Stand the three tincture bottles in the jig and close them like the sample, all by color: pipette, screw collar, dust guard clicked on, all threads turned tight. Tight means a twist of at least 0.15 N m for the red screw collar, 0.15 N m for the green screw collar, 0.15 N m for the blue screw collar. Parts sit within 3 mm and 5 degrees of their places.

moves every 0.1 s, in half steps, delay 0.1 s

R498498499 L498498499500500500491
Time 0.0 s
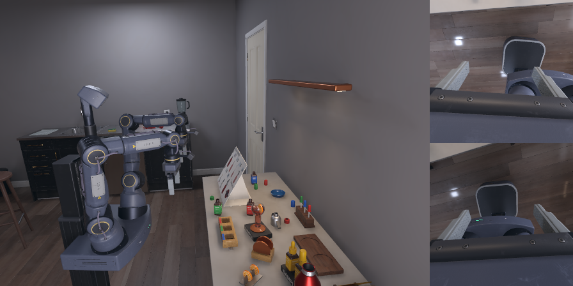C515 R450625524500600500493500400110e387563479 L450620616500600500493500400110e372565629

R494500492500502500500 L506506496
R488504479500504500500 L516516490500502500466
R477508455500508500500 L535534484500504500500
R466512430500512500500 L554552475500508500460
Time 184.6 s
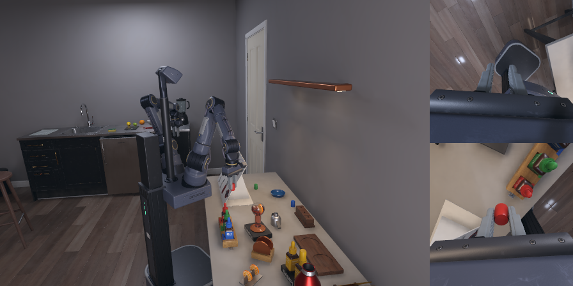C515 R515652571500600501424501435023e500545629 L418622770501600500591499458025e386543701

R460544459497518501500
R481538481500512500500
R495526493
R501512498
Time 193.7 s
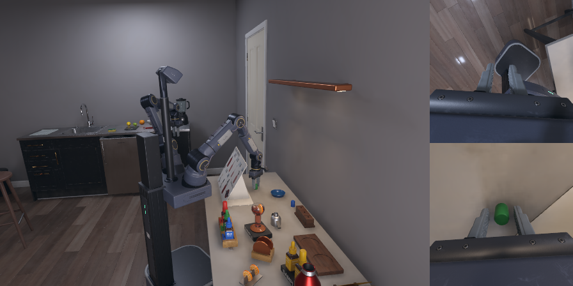C515 R566698676500600500434500425038e531574651 L418622770501600500591500458025e386543700

R498498499500500500469
hold
hold
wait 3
R501484498
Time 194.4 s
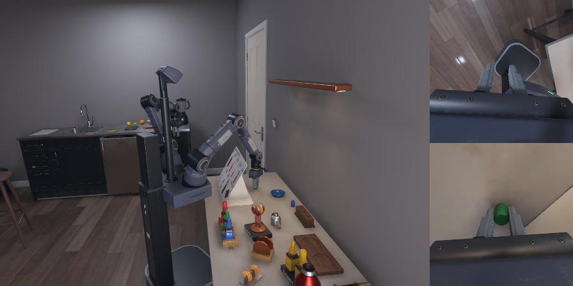C515 R566698676500600500434500425023e531574651 L418622770501600500591500458025e386543700

R500464496
R499438488500502500500
R499418479500504500500
R500410462500504500500
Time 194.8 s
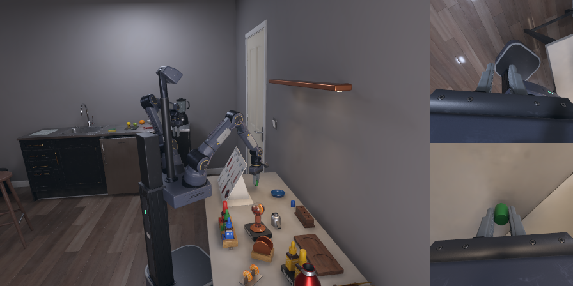C515 R566688674500600500433500426023e528569648 L418622770501600500591500458025e386543700

R501418442500504500500
R503432425500506500500
R503446411500506500500
R503458403500504500500
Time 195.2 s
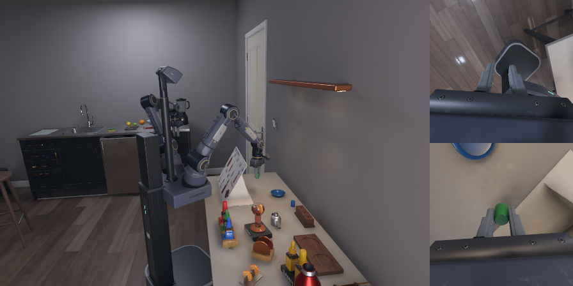C515 R567671661500600500430500428023e520557635 L418622770501600500591500458025e386543700

R503468403499504502500
R504478398499506502500
R504484394
R499488394500504500500
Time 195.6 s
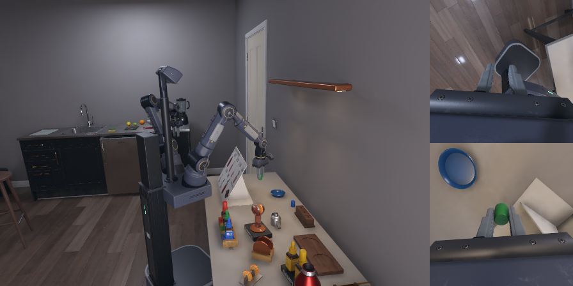C515 R568665636500600500428500431023e514551618 L418622770501600500591500458025e386543701

R494490395500506500500
R487490396
R482490396498504499500
R476490399498506499500
